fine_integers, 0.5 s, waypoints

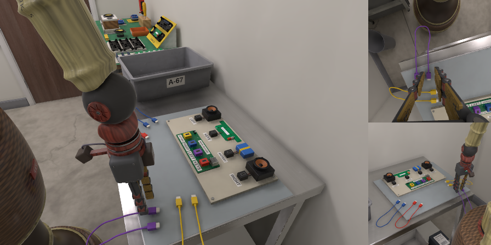R 463 -223 55, 7 -2 -100, 25 97 0, 29. Camera 442 -543 507, 29 75 -59, 93 -36 0
46298,-22324,5477,3826,30432,-194,2875

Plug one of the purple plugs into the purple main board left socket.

46496,-22427,3201,3970,30450,-174,0
